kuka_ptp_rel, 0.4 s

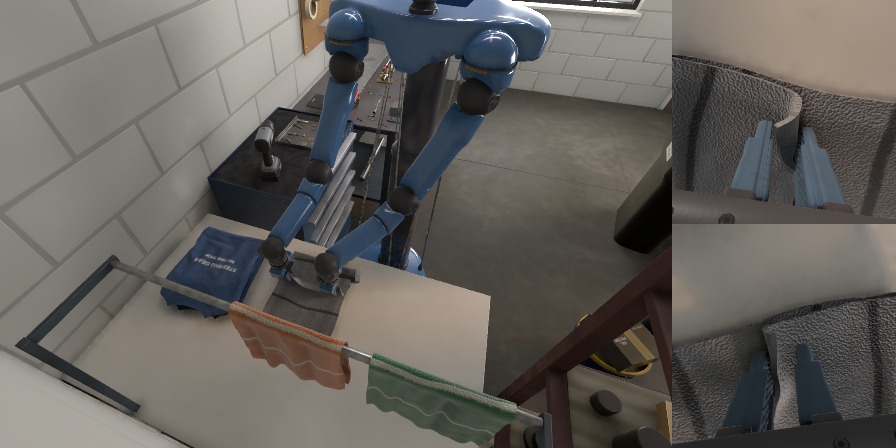R joints -3 31 49 -2 -93 -97, 556 -196 853, -22 -4 -97, -96 -17 23, 22. L joints -24 35 43 7 -89 -57, 524 -12 853, -22 -3 -98, 96 17 -22, 22. Torso joints 787. Base. Camera 1058 342 1902, -57 -36 -74, -52 86 -2

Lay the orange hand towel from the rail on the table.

R: PTP_REL {A1 0.05, A2 0.88, A3 -0.67, A4 0.83, A5 3.83, A6 0.40}
L: PTP_REL {A1 0.27, A2 0.36, A3 0.27, A4 -2.19, A5 2.80, A6 -0.11}
